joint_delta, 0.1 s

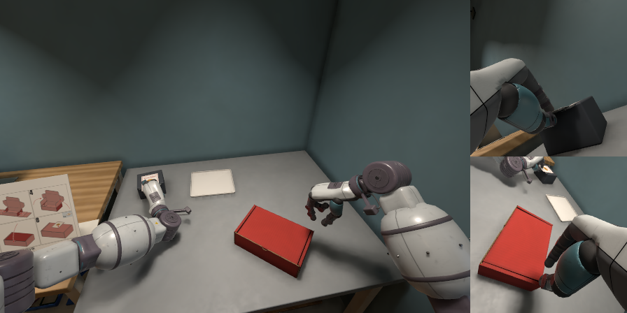R joints 34 32 -12 107 59 -89 -28, 634 -227 186, 0 -1 -100, 57 82 -1, 5, tips 21 40 153, 24 76 155, 9 54 93. L joints 56 40 -80 71 -40 -82 124, 837 454 80, 68 55 -49, -32 -37 -87, 0, tips 21 -49 153, 24 -70 156, 9 -54 93. Torso joints 555. Base. Head 5 34. Camera 134 8 754, 83 7 -56, 9 -100 0

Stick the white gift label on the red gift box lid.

R501500500500500500500499t500500500i500500500m499500499 L500500500499500501500500t501491496i503517494m500500496 B500500500
